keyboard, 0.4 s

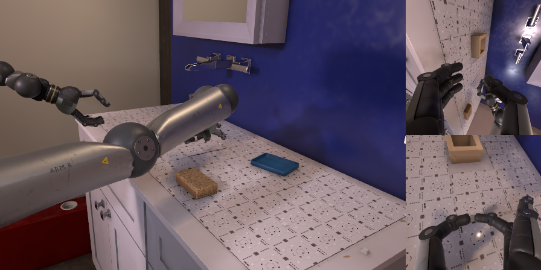R -13 365 986, -12 71 69, 91 -19 36, 6, tips 0 -14 129, 23 90 139, 0 9 131, -23 89 139. L -336 308 1076, 83 43 34, 40 -90 17, 40, tips 0 30 145, 23 -28 146, 0 -28 147, -23 -28 146. Camera 1311, 1 34 94, 100 -3 0

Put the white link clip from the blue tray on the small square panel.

R> a41 f24 w13 q5 x6
